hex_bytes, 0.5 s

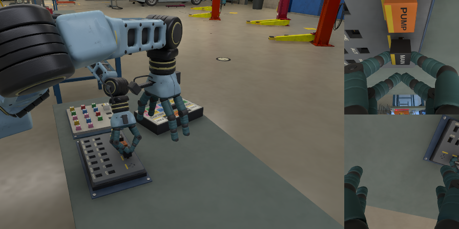R -19 325 589, 0 100 0, -68 0 73, 112, tips 19 -66 131, 19 66 131, -19 66 131, -19 -66 131. L -142 539 780, 19 89 -40, 91 -1 42, 22, tips 19 18 130, 19 -21 131, -19 -7 127, -19 6 127. Base. Camera 599, 1 46 89, 100 -2 0

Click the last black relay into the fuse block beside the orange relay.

8048017FF80080080000080080080080080080080080080080080080083481088A800800800F297FF6D773680097B6888009816C08006826BE800800800
